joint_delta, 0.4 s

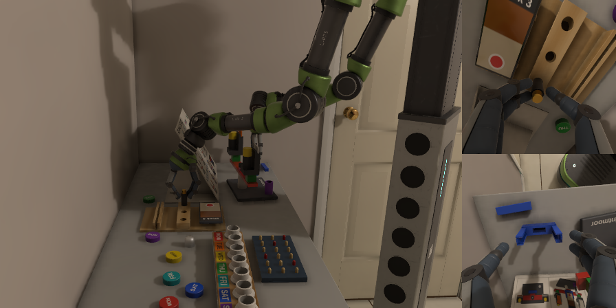R joints -15 14 67 -39 -66 -105, 571 -156 94, 0 0 -100, -67 75 0, 97, tips 0 -58 146, 12 56 147, -12 56 147. L joints 8 7 71 -37 -57 -113, 526 344 68, 0 0 -100, 49 87 0, 21, tips 0 19 145, 12 -19 146, -12 -18 146. Torso joints 803. Base. Camera -334 1276 578, 56 -78 -28, -81 -59 2

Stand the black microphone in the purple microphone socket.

R500500500500500500501t500500500i500500500m500500500 L499500500500500500489t500496500i500506500m500506500 B500500500
